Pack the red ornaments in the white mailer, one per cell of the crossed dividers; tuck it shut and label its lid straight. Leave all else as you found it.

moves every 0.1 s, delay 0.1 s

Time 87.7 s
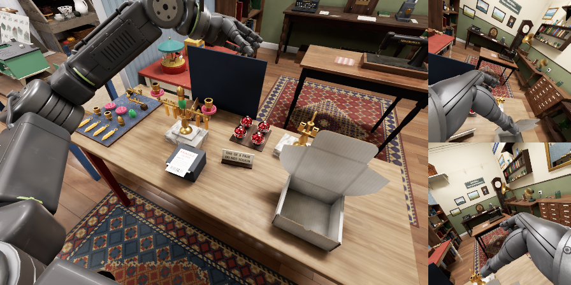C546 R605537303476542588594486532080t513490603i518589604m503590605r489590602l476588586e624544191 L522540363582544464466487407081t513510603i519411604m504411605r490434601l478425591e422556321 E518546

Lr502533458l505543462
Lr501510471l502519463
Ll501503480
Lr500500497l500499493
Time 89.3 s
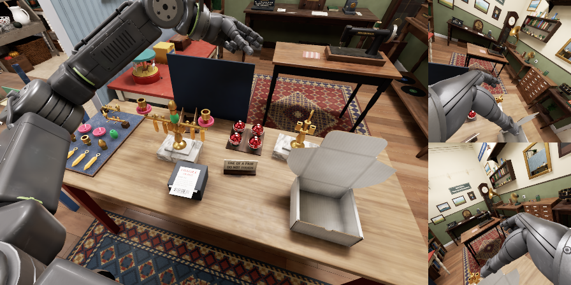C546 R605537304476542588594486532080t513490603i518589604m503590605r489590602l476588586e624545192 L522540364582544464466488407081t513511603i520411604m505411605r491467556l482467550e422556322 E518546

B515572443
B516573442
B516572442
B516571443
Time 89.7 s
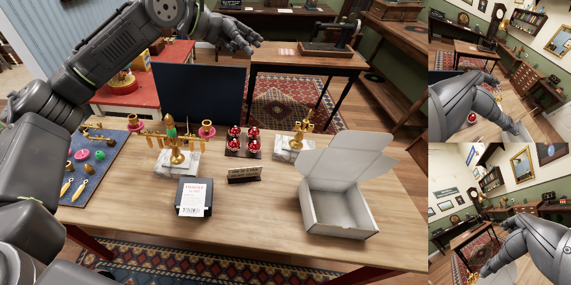C546 R605537304476542588594486532080t513490603i518589604m503590605r489590602l476588586e628544193 L522539364582544464466488407081t513511603i520411604m505411605r491467556l482467550e424556319 E518546

B515569445
R501501499 B514566447
B513561450
B512556455
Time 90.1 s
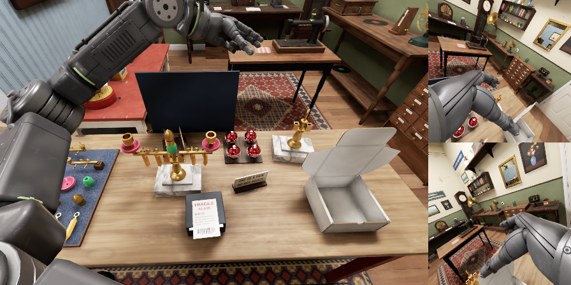C546 R605537303476542588594486532080t513490603i518589604m503590605r489590602l476588586e624544191 L523540363582544464466487407081t513511603i520411604m505411605r491467556l482467550e423556321 E518546

B510550460
B508543465
B507536471
B506528478
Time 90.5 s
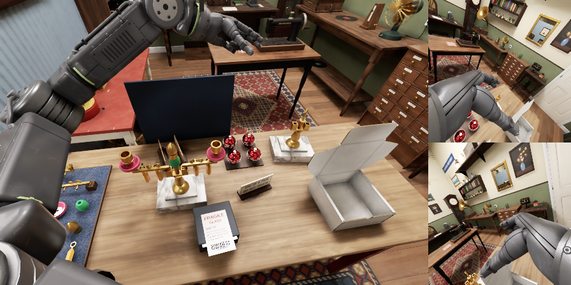C546 R605537303476542588594485532080t513490603i518589604m503590605r489590602l476588586e624544191 L523540363582544464466487407081t513511603i520411604m505411605r491467556l482467550e423556321 E518546

B504520484
B502511491
hold
hold
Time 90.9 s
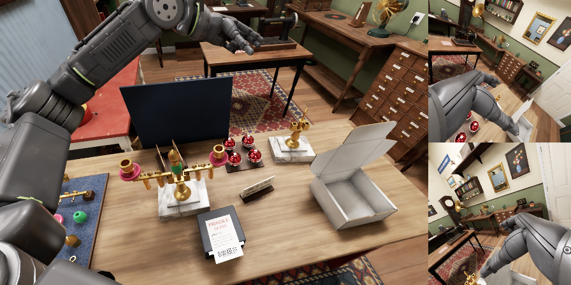C546 R605537303476542588594485532080t513490603i518589604m503590605r489590602l476588586e624544191 L523540363582544464466487407081t513511603i520411604m505411605r491467556l482467550e423556321 E518546

hold
hold
hold
hold
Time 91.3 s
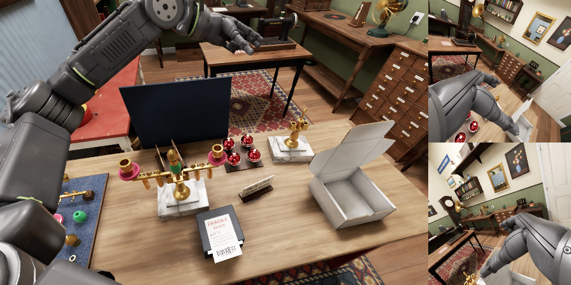C546 R605537303476542588594486532080t513490603i518589604m503590605r489590602l476588586e624544192 L522540363582544464466487407081t513511603i520411604m505411605r491467556l482467550e422556322 E518546

hold
hold
hold
L489512502504503500500t500495501i500508501m500505500
L478525506508507499500t500490501i500513501m500511500
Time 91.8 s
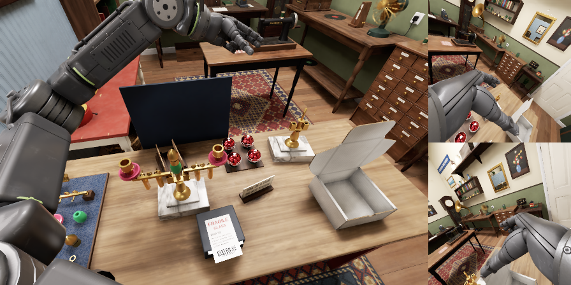C546 R605537303476542588594486532080t513490603i518589604m503590605r489590602l476588586e624544191 L522540363582544464466488407081t513510603i520411604m505411605r491467556l482467550e422556321 E518546

L465540510512510500500t500489501i500514501m500512500
L458548512515512501500t500487500i500511500m500512500
L454553513517512503500t500488500i500511500m500512500
L454554512518511504500t500489500i500504500m500511500
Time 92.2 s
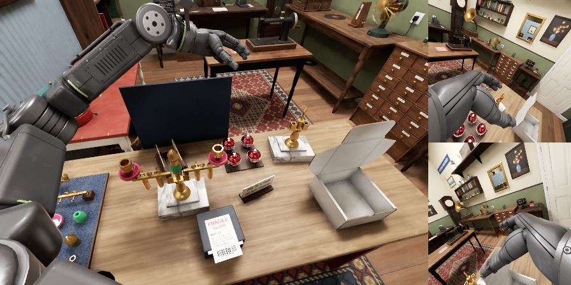C546 R605537303476542588594486532080t513490603i518589604m503590605r489590602l476588586e624544191 L512552367578549462456500410057t513496605i520428606m505425605r491467556l482467550e415565317 E518546

L454555511519511506500t500494500i500504500m500505500
L455555510519510508500t499500500i501500500m500501500
L454555510519509510500t500493499i500505499m500503499r500499499l500500499
L455554510519508512500t500499500i500502500m500502500e484508486
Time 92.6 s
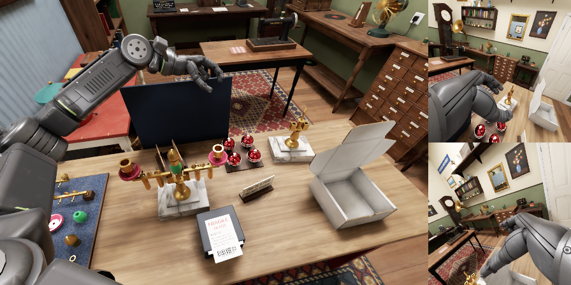C546 R605537303476542588594486532080t513490603i518589604m503590605r489590602l476588586e624544191 L497570371570562464445514418044t512489605i520433606m505432605r491467556l482467550e408572311 E518546

L455554509518508513500t501493500i500504500m500504500
L455554509518508515500t500501500i500499500m500500501l501500500
L455555508517507516500t500501500r500500501
L455555508517506517500m500499500
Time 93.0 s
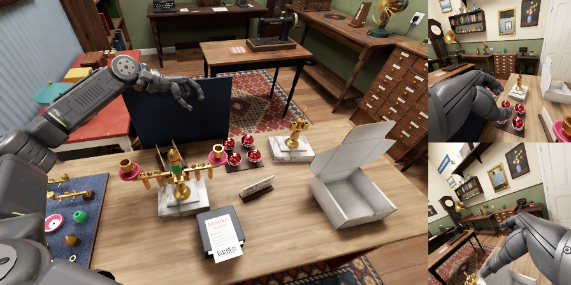C546 R605537303476542588594486532080t513490603i518589604m503590605r489590602l476588586e624544191 L484586374559576472437521425036t513485604i520436605m505435605r491466555l482467550e404574308 E518546

L455555508516506517500
L455554508516506518500
L455554507515506519500
L455554507515506520500
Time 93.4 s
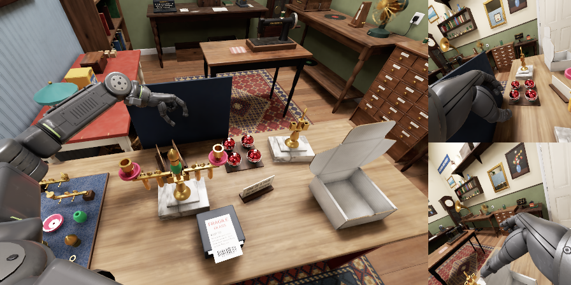C546 R605537303476542588594486532080t513490603i518589604m503590605r489590602l476588586e624544192 L467606378539591485427521435040t513487604i520434605m505435605r491466556l482467550e400577303 E518546

L455554507514506520500e494501493
L455553507513506519500
L459548506511506518500
L466540505509505515500
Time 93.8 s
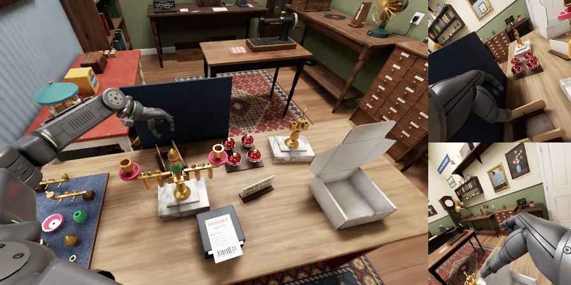C546 R605537303476542588594486532080t513490603i518589604m503590605r489590602l476588586e624544192 L451624381518598498419514443040t513487604i520434605m505435605r491466556l482467550e399578301 E518546

L478527503506503510500
L489514501
hold
L499501499500500501500
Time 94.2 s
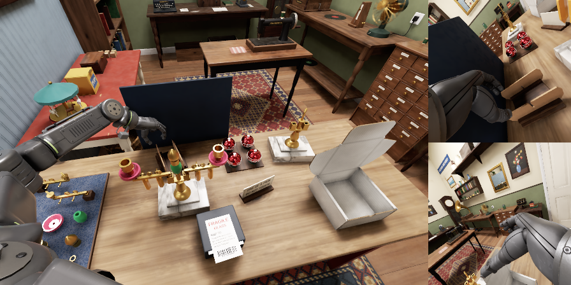C546 R605537303476542588594486532080t513490603i518589604m503590605r489590602l476588586e624544192 L444633382508600504416509447040t513487604i520434605m505435605r491466556l482467550e399579300 E518546

hold
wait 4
L500501498
hold
hold
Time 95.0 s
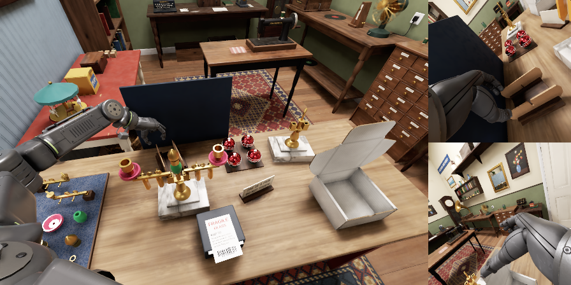C546 R605537303476542588594486532080t513490603i518589604m503590605r489590602l476588586e624544192 L444633382507600504416508447040t513487604i520434605m505435605r491466556l482467550e399579300 E518546

hold
L500513500500501500500t500497500i500503500m500503500
L499525502500502500500t500495500i500505500m500505500
L499533502t500495500m500505500
L498533502t500496500i500505500m500505500
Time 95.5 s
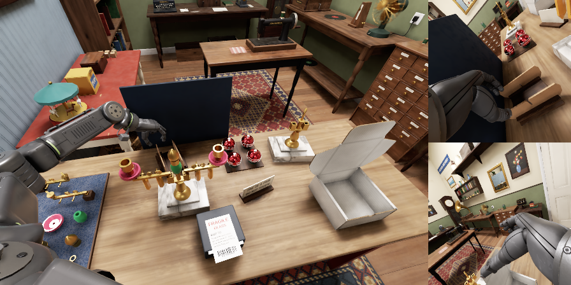C546 R605537303476542588594486532080t513490603i518589604m503590605r489590602l476588586e624544192 L443637382507600503415508448033t513484604i520438605m505438605r491466556l482467550e402582301 E518546

L499530501t500496500i500504500m500505500
L499526500t500496500i500504500m500505500
L500518499t500496500i500504500m500505500
Lt500496500i500504500m500505500
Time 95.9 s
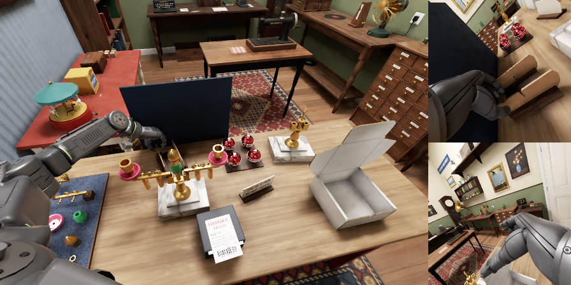C546 R605537303476542588594486532080t513490603i518589604m503590605r489590602l476588586e624544192 L443647383507600503415508448023t513479604i520442605m505444605r491466556l482467550e405587302 E518546

Lt500496500i500504500m500505500
Lt500496500i500504500m500505500
Lt500496500i500505500m500505500
Lt500496500i500505500m500505500
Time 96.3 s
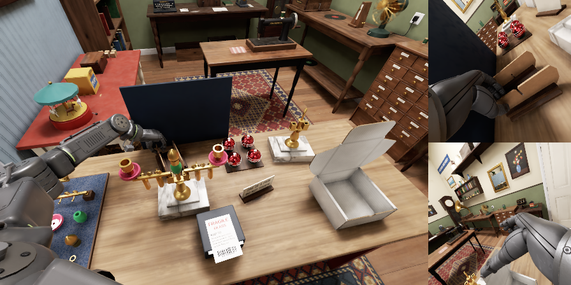C546 R605537303476542588594486532080t513490603i518589604m503590605r489590602l476588586e624544192 L443648383507600504415508448014t513475605i520447605m505450605r491466556l482467550e405587302 E518546

Lt500495500i500505500m500506500
Lt500495500i500505500m500506500
Lt500495500i500505500
Lt500498500i500505500m500501499
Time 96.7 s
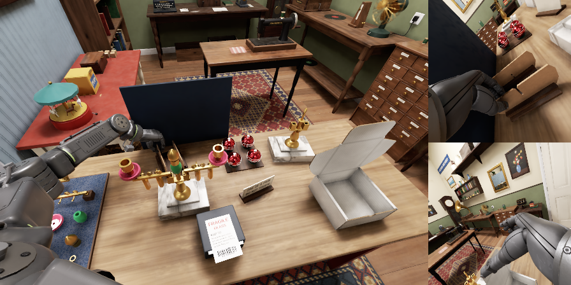C546 R605537303476542588594486532080t513490603i518589604m503590605r489590602l476588586e624544192 L443648383507600504415508448003t513470605i520453605m505456606r491466556l482467550e405587302 E518546

Lt500496498i500501499m500503498
Lt500492497i499502498m499505497r500500498l500500499
Lt501488496i499503498m499507497l500500498
Lr500500497
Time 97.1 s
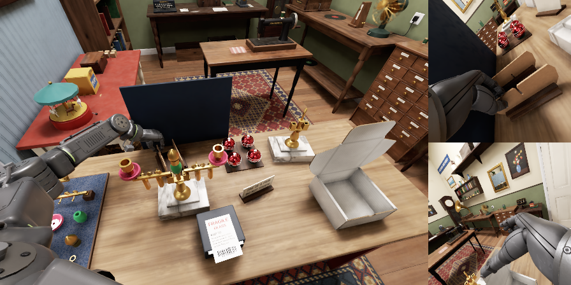C546 R605537303476542588594486532080t513490603i518589604m503590605r489590602l476588586e624544192 L443648383507600504415508448000t513469604i520456605m506456606r491466555l482467550e405587302 E518546

Li499503499m499508496l501500498
Lr500500498l501500498
L500495499r500500498
L500484498m500508496r500500498l500500498
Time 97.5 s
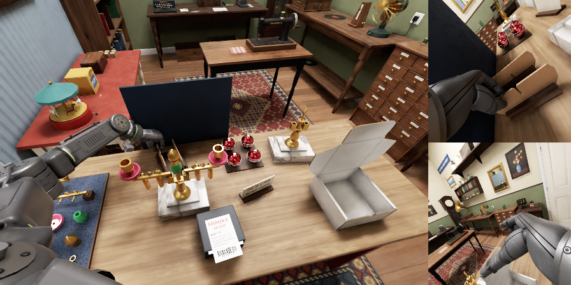C546 R605537303476542588594486532080t513490603i518589604m503590605r489590602l476588586e624544192 L443648383507600504415508448000t512468604i519456604m504456606r492466552l483467547e405587302 E518546

L501471496500499499500
L503459493500497498500r500500498l500500498
L505449492498493496500
L506443492496488493500e478471491
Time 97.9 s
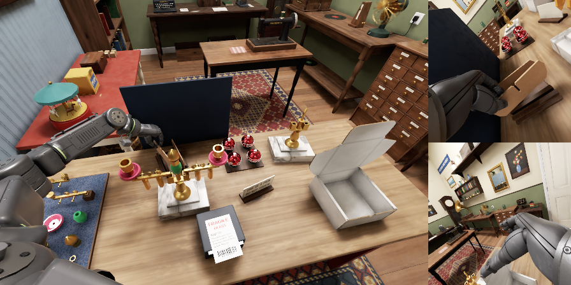C546 R605537303476542588594486532080t513490603i518589604m503590605r489590602l476588586e624544191 L444639382508600504416509447000t513468604i519456605m505458605r492466550l482467545e402584300 E518546

L507439494495484491500t500489496i499504498m500505497r500499498l500499499
L507438495494482489500
L507438495494481489500
L506439494493481488500
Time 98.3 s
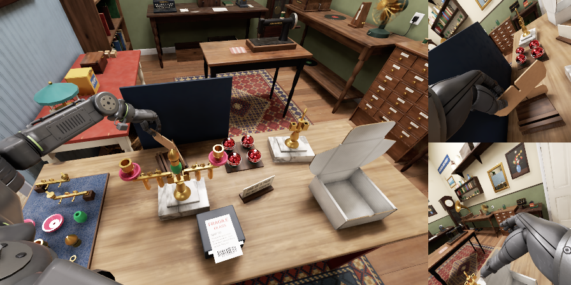C546 R605537304476542588594486532080t513490603i518589604m503590605r489590602l476588586e624544192 L447616380518598500429513430000t513468604i519455604m505458605r492465548l482466544e393573297 E518546

L505440489494481488500
L503442484494481487500
L500444477495481487500
L497447472496481486500
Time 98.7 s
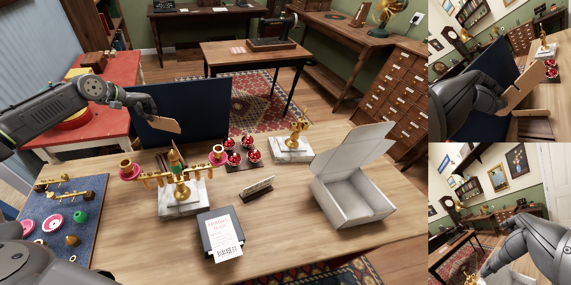C546 R605537303476542588594486532080t513490603i518589604m503590605r489590602l476588586e624544191 L449597376531595499448517416000t513468604i519455604m505458605r492465548l482466544e388564291 E518546

L496451469496482487500
L496459470497484488500
L497470476497489491500
L498483485498494494500
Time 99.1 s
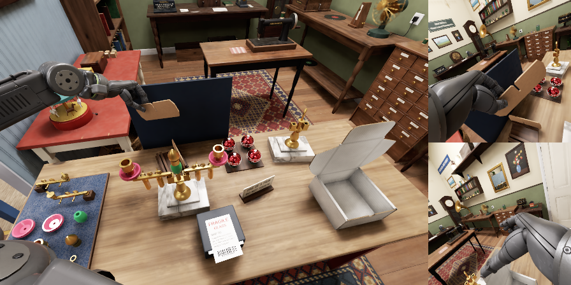C546 R605537304476542588594486532080t513490603i518589604m503590605r489590602l476588586e624544192 L448583368542590503466519408000t513468604i519455604m505458605r492465548l482466544e382555283 E518546

Lt499490496r500499499l500499499
hold
hold
hold
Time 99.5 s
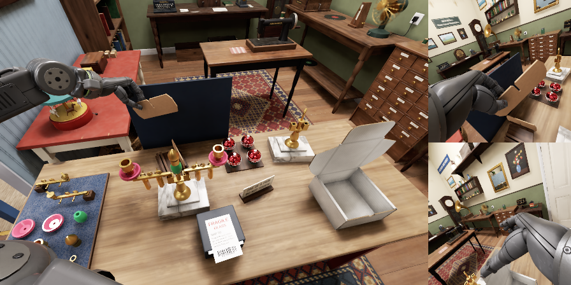C546 R605537304476542588594486532080t513490603i518589604m503590605r489590602l476588586e624544192 L448580365546589503470519407000t513468604i519456604m505458605r492465547l482465543e381551279 E518546

hold
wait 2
Ri501500500r500493501l500499501
Rm501500500r500468497l501483506
Ri502500500m502500500r501447475l505456499
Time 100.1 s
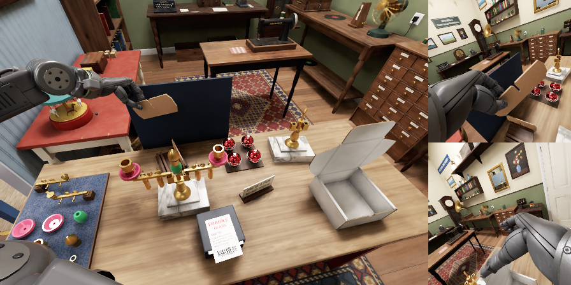C546 R605537304476542588594486532080t513490603i518589604m503590605r489579603l477584588e624544192 L448580365546589503470519407000t513468604i519456604m505458605r492465547l482465543e381551279 E518546

Rr502454458l506447476
Rr502477461l504464460
Rr501495479
Rr500500491
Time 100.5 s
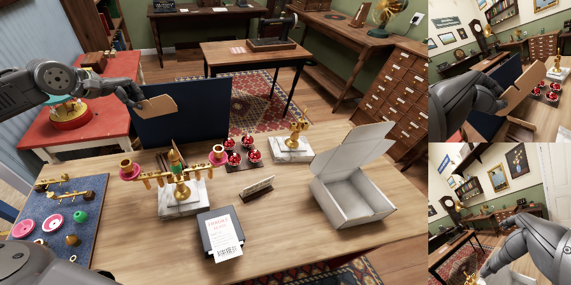C546 R605537304476542588594486532080t513490603i520589604m505590605r491534562l482531560e624544192 L448580365546589503470519407000t513468604i519456604m505458605r492465547l482465543e381551279 E518546

Rr500500495l501500496
Rr500500498l501500498 Lt498489496i500503499r499499500 B500499502
Rr500500499 B500497508
Rr500500499 B500493518
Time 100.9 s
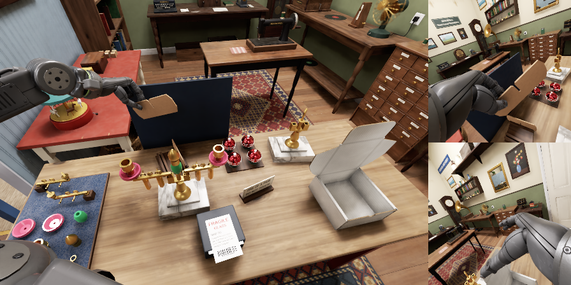C546 R605537304476542588594486532080t513489603i520589604m505590605r492533556l483532551e624544192 L448580365546589503470519407000t512468604i520455605m505457605r491464547l482465543e381551279 E518546

B500489528
B501485537
B501482545
Rl500501500 B501478554
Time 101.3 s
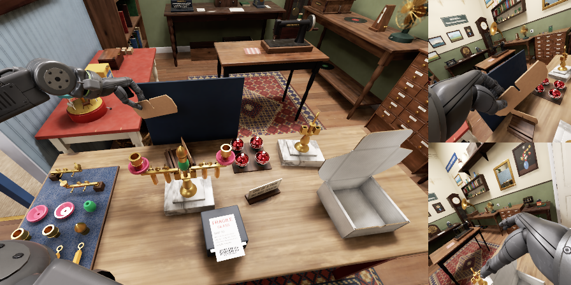C546 R605537304476542588594485532080t513489603i520589604m505590605r492533556l483532551e623544190 L448580365546589503470519407000t512468604i520455605m505457605r491464547l482465543e381551281 E518546

B501475561
B502473568
B502471573
B503469578
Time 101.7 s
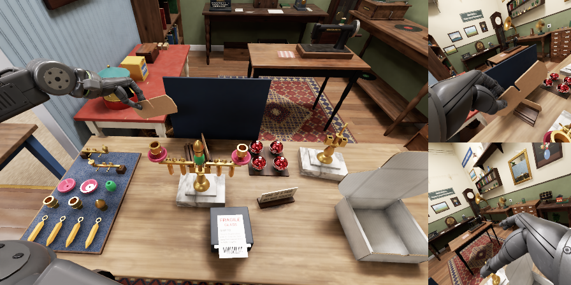C546 R605537304476542588594486532080t513489603i520589604m505590605r492534556l482533550e624545192 L448580365546589503470519407000t512468604i520455605m505457605r491464547l482465543e381551279 E518546

B503468582
B503467585
B502466586
B503466585
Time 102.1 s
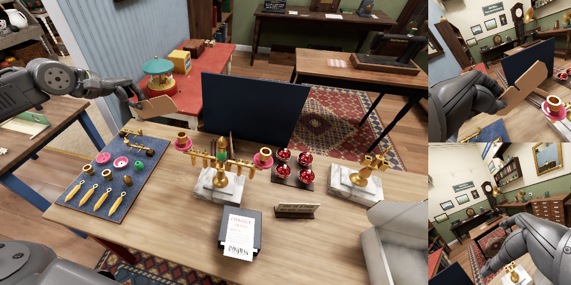C546 R605537304476542588594486532080t513489603i520589604m505590605r492534556l482533550e622545189 L448580365546589503470519407000t512468604i520455605m505457605r491464547l482465543e381551283 E518546

B503467584
B503467583
B502468580
B502470576
